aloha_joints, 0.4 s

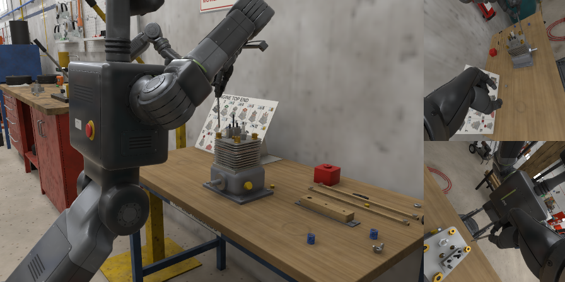R joints 132 -2 -120 69 -13 112 34, 356 15 1103, -14 10 -98, -91 -40 9, 0, tips 15 40 125, 16 56 126, 7 45 64, -10 42 57, -22 41 52. L joints 86 73 -45 96 114 -96 -29, 409 365 1114, 0 0 -100, -50 87 0, 15, tips 15 -26 124, 15 -68 125, 7 -43 74, -10 -40 66, -22 -39 60. Torso joints 251. Base. Camera -352 -892 1233, 58 78 -24, 80 -60 -1
[1.507, 1.282, -0.789, 1.678, 1.984, -1.676, -0.511, 0.15, 0.015, -0.026, 0.124, 0.015, -0.068, 0.125, 0.007, -0.043, 0.074, -0.010, -0.040, 0.066, -0.022, -0.039, 0.060, 2.312, -0.032, -2.087, 1.206, -0.230, 1.960, 0.589, 0.00, 0.015, 0.040, 0.125, 0.016, 0.056, 0.126, 0.007, 0.045, 0.064, -0.010, 0.042, 0.057, -0.022, 0.041, 0.052, 0.251, 0.000, 0.000, 0.000]

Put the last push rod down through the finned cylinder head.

[1.507, 1.284, -0.787, 1.680, 1.987, -1.676, -0.510, 0.15, 0.016, -0.026, 0.124, 0.015, -0.068, 0.125, 0.006, -0.044, 0.074, -0.010, -0.040, 0.066, -0.021, -0.039, 0.060, 2.101, -0.027, -1.941, 1.001, -0.345, 1.951, 0.816, 0.00, 0.016, 0.049, 0.122, 0.017, 0.048, 0.122, 0.007, 0.045, 0.064, -0.010, 0.042, 0.058, -0.022, 0.041, 0.052, 0.251, 0.000, 0.000, 0.000]
